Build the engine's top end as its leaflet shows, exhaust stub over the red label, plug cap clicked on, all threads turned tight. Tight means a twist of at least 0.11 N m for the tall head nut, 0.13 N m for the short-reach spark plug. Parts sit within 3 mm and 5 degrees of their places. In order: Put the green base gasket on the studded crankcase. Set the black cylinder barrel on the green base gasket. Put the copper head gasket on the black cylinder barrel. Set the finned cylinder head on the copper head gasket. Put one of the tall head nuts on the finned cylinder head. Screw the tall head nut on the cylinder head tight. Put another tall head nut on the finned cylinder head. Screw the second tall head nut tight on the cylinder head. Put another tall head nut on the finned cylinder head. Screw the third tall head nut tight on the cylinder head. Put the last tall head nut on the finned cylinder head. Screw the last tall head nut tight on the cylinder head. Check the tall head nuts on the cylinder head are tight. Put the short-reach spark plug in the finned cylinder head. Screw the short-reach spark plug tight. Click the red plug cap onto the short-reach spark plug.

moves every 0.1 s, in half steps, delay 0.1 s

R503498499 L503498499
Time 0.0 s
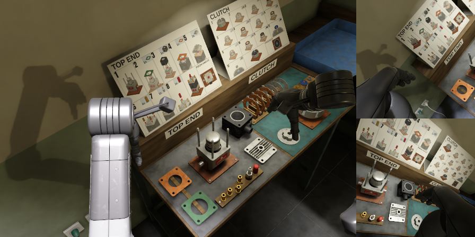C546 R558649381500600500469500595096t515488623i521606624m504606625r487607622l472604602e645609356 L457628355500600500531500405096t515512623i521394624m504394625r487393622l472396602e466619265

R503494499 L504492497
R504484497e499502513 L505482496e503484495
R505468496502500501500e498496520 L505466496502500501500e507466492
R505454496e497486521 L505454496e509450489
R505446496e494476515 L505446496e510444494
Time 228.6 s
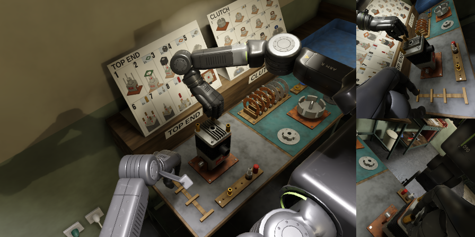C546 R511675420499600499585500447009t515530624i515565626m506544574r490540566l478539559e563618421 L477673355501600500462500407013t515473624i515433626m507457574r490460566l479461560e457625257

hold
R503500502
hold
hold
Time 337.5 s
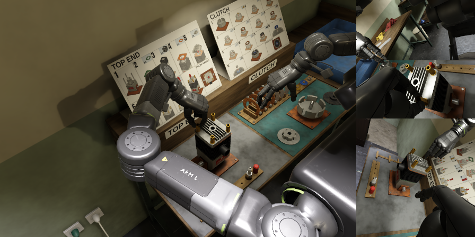C546 R569673428500600500401500485096t515488623i524606624m506606625r490540566l479539559e670622425 L497676410500600501401500512000t518464624i516442625m506455562r490458556l478458551e464622340

hold
hold
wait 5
Lt500465482i508536479
hold
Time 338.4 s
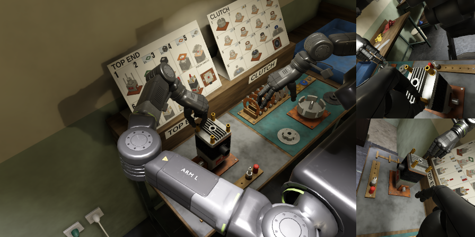C546 R569673428500600500401500485096t515488623i524606624m506606625r490540566l479539559e670622425 L497676410500600501401500514000t518464624i516442625m506455562r490457556l478458551e464622340

hold
hold
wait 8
Lt500465482
hold
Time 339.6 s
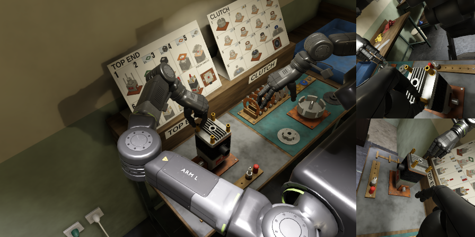C546 R569673428500600500401500485096t515488623i524606624m506606625r490540566l479539559e670622425 L497676410500600501401500514000t517464624i516442625m506455562r490457556l478458551e464622340

hold
hold
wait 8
Lt499465482i507537478
hold
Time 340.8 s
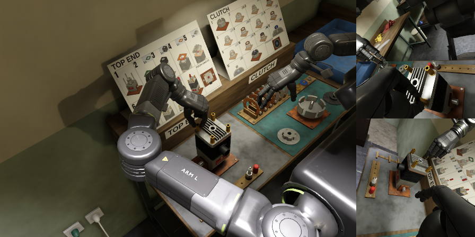C546 R569673428500600500401500485096t515488623i524606624m506606625r490540566l479539559e670622425 L497676410500600501401500514000t516464624i516442625m506455562r490457556l478458551e464622340

hold
hold
hold
hold
hold
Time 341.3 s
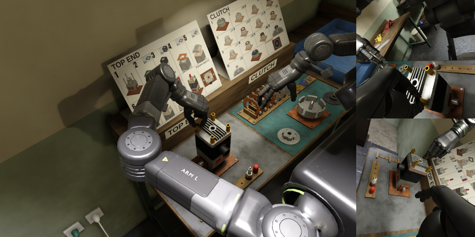C546 R569673428500600500401500485096t515488623i524606624m506606625r490540566l479539559e670622425 L497676410500600501401500514000t515464624i516442626m506455562r490457556l478458551e464622340

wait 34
Rt500509502i500497501m500496500 L501498496t500475489i505527486
Rt500515501i500491501m500490500 L501498498t500492498i502509498
R501498496t499516501i500489501m500487500 L501496498t500501500i500499500
R500500497t499512500i500488500m500487500 Lt499501500i499498500
Rt500512500i500489500m500488500 L500488497t499501499i499498499
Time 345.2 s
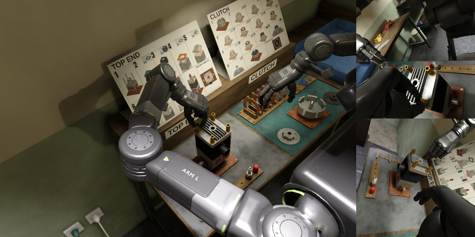C546 R569673427500600500401500485077t515503624i524595626m506595625r490540566l479539559e670622425 L497675410500600500401500514004t516467625i516441626m506455562r490457556l478458551e464622341

Rt500513500i500489500m500488500 L500478500500498500500t500501499i500498499
R500500497t500512500i500489500m500488500 L505458504500486500500t500505500i500494500m500500502r500501502l500501501
Rt500510500i500489500m500488500 L514446508500470500500t500507500m500501505r500501504l501502503
Rt500502500i500488500m500493500 L531448522500442500500t499505500m500501508r500503504l500501503e490462477
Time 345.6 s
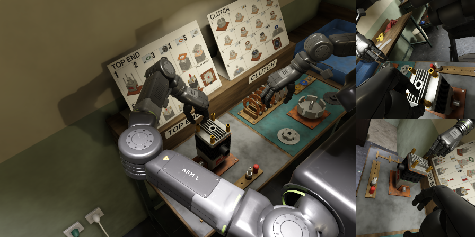C546 R569674428500600500401500485048t515518624i524581626m506579625r490540566l479539559e670622425 L498671410500600500400500509009t515470624i516436625m506455563r490458557l478459552e465620341

R500498497t500502500i500495500m500495500 L550466534500420500500t500502500m500500505r500501505l501501505e490460474
R500500497t500498500m500499500 L561490545500406500500m500500502e496456482
Rt501509499i499496499m500495499r500500499l500500499 L561508545503408500500m500500502r500500503l501501504
Rt500501500i500498500m500498500r499500500l501500500 L544534532503428500500r500500502
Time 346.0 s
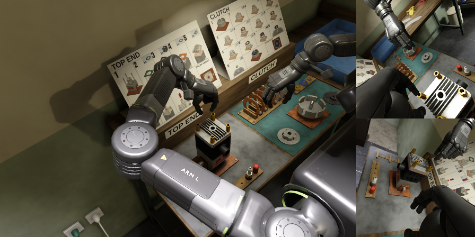C546 R569674427500600500401500485039t515520624i524574626m506573625r490540566l479539559e670622425 L507666417500600499409499459014t515473624i516434626m507456569r490460562l479460557e463613337

Rt500505499i500496499m500497499 L523550513501456498500m500500502r500500502l500500502
R498500496t500498500i501500500m500501500l500500501 L504552501m500500502r500500502
L500536497m500500502r500500502
Rt500498501i500501501m500501501 L498518496m500500502
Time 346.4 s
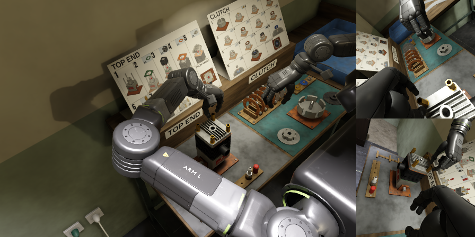C546 R569674428500600500401500485032t515524624i524570625m506571624r490540566l479539560e670622425 L511674421500600499423500437013t515473624i516434626m507456572r490460565l478461559e463611337

Rr501500500 L501504496502500501500m500500502
hold
hold
L500498497
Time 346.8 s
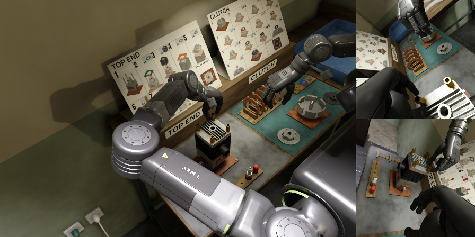C546 R569674428500600500401500485034t515522625i524571626m506571625r490540566l478539560e670622425 L511676421500600500423500436013t515473624i516434626m507457574r490460566l478461559e463612337

L498498499
L500498500
L502498501
hold
hold
